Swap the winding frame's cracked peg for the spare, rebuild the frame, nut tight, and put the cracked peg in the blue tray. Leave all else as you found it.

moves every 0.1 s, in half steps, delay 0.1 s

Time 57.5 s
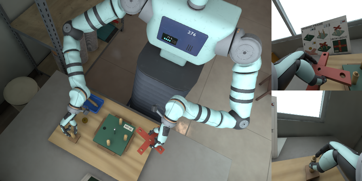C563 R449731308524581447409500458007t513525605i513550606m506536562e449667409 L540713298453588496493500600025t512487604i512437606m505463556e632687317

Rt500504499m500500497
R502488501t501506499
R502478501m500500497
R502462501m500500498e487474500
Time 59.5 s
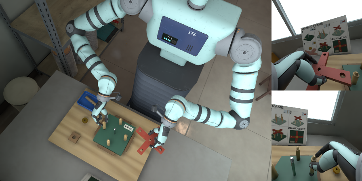C563 R486724320533581451418500443006t513525604i513550605m506537558e450671415 L540713298453588496493500600025t512487604i512437606m505463556e632687317

R500498503
hold
hold
R503502503
R506506505e501500496
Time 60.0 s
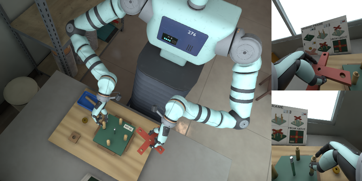C563 R485724320533581451418500443006t513525604i513550605m506537558e450671415 L540713298453588496493500600025t512487604i512437606m505463556e632687317

R505508504
R502508501
R502506501
hold
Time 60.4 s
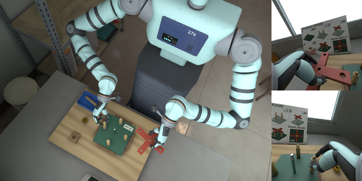C563 R486726320533581451418500443006t513525604i513550605m506537558e451672414 L540713298453588496493500600025t512487604i512437606m505463556e632687317

hold
hold
R500506500503500500500
R498514499505500497500t501503499i500497499
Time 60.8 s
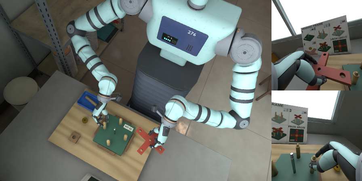C563 R486728320533581452418500443006t513525604i513550605m506537558e451672414 L540713298453588496493500600025t512487604i512437606m505463556e632687317

R500510500t500501500i500499500
Rt500499500i500501500
Rt500499500i500501500
R502496501t500498500i500502500
Rt500497500i500503500
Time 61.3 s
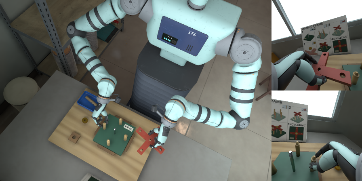C563 R486729320535581453418502443008t513524605i513551605m506537558e451672414 L540713298453588496493500600025t512487604i512437606m505463556e632687317

Rt500495500i500507500m500500501
Rt500496500i500507500m500500502
hold
Rm500500503
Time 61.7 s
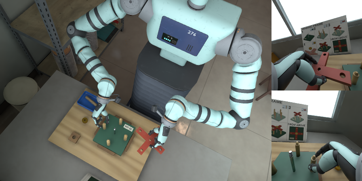C563 R486729320535581453418502443016t513519605i513558605m506537559e451672414 L540713298453588496493500600025t512487604i512437606m505463556e632687317

R500494503t500499500i500502500m500500503
R495476512t500493500i500507500
R487458518t500488500i500512500 L496496505500498500500
R479448521t500485500i500514500 L466496515500494500500
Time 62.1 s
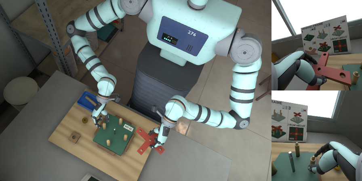C563 R485726322534582453418502443022t513516605i513563605m506536562e449669416 L540713298453588496493500600025t512487604i512437606m505463556e632687317

R468448522500504500500e473454522 L432498526500488500500
R442468524499512502500e478458529 L419498533500486500500t502495500i501505499
R418486525496518502500e484466537 L417496535500486500500t502494500i501506499
R410494525496520502500 L417496535499486502500t502493500i501507499m500500499
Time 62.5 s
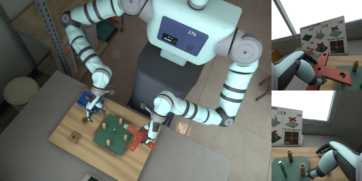C563 R477718326532581452415502447040t513504605i513575605m506537562e445662421 L528713302454588493485500599025t513487604i512437606m505463556e617692322

R418498525499518502500 L419496533499484502500t501492499i501508499m500500498e402500537
R453496515499512502500 L420496534500484500500t500491499e403490536
R488496505 L426498531500486500500t500490498i501510498m500500498e412484532
L446508522499490502500t500491499e440480514
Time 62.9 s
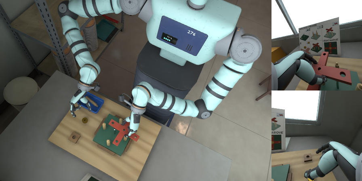C563 R459718331525581446409500458041t513503605i513575605m506537562e443657428 L506713311456589487473500596024t514487605i513437605m505463555e590691333

L470514514m500500498e467480495
L488510505500498503500e487486491
hold
Lt501492499i501507499
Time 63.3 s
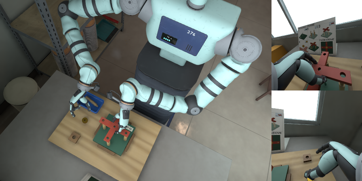C563 R459718330525581446409500458041t513503605i513575605m506537562e443657428 L500716313455588485469500595024t513487605i513438605m505463553e585689332

R502498501 L504496501t500495499i500504499m500500501
Lt500496500i500503500m500500502
Rt500499500i500503500m499500504 Lm500500503
Rt500495500i502507500m499504519
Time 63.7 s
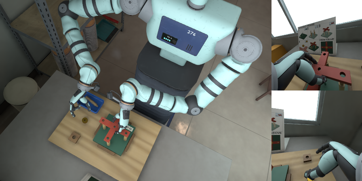C563 R459718330525581446409500458041t513503605i513575605m506536562e443657428 L500716313455588485469500595025t513487605i512436605m505463554e585689332

Rt500490499i503511499m498524537 Lm500500502
Rt500489499i504511499m498544537
Rt500492499m497545523
Rm501533506
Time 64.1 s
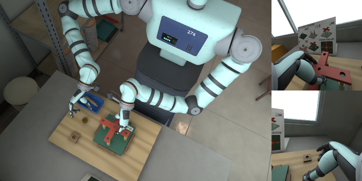C563 R459718330525581446409500458073t513492604i517588604m503566603e443657428 L500716313455588485469500595025t513487605i512436606m505463556e585689332

Rm501516500
hold
R503500500503498503500t500502501i500498501m500496500 L503498500501500498500
R504518498519490514500t500507501i500492501m500488500 L503504500501502493500e491490492
